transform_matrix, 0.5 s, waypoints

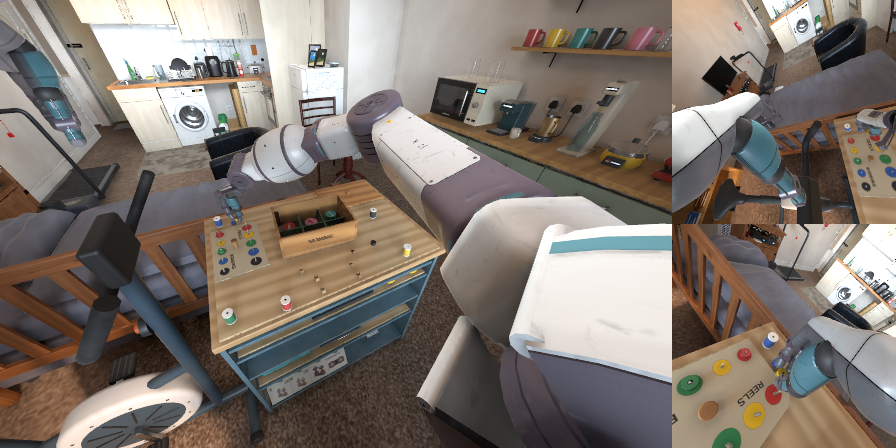R 944 -305 75, 0 -1 -100, 100 8 0, 11, tips 22 43 153, 34 75 155, 9 74 155. L 832 -41 492, 0 0 -100, -100 0 0, 119, tips 22 14 152, 30 -130 154, 6 -130 154. Camera 179 -62 621, 52 -56 -64, -73 -68 0
right matrix: -0.084 0.996 0.003 0.944 0.996 0.084 -0.006 -0.305 -0.006 0.002 -1.000 0.075; gripper: 0.011; thumb: 0.022 0.043 0.153; index: 0.034 0.075 0.155; middle: 0.009 0.074 0.155
left matrix: 0.001 -1.000 0.004 0.832 -1.000 -0.001 0.000 -0.041 0.000 -0.004 -1.000 0.492; gripper: 0.119; thumb: 0.022 0.014 0.152; index: 0.030 -0.130 0.154; middle: 0.006 -0.130 0.154

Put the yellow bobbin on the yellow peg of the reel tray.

right matrix: -0.350 0.937 -0.001 0.914 0.937 0.350 0.001 -0.211 0.002 -0.001 -1.000 0.072; gripper: 0.000; thumb: 0.022 0.049 0.151; index: 0.034 0.073 0.154; middle: 0.009 0.071 0.154
left matrix: 0.002 -1.000 -0.001 0.831 -1.000 -0.002 0.000 -0.041 0.000 0.001 -1.000 0.491
